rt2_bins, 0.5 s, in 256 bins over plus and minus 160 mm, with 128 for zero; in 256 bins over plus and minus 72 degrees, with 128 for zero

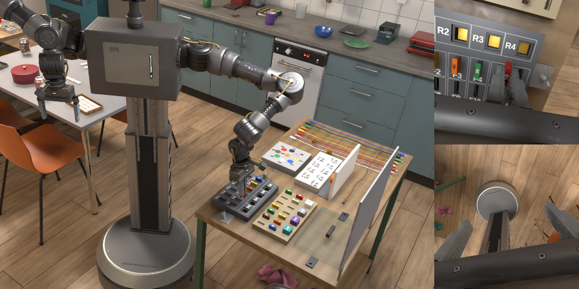R 378 -199 355, 0 0 -100, 0 -100 0, 110. L 340 477 65, 7 12 -99, 86 -51 0, 8. Base. Camera 1693 430 1169, -83 -4 -55, -9 99 6

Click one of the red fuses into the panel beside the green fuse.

0 128 128 128 128 128 128 0 121 122 113 128 128 128 255 128 128 128
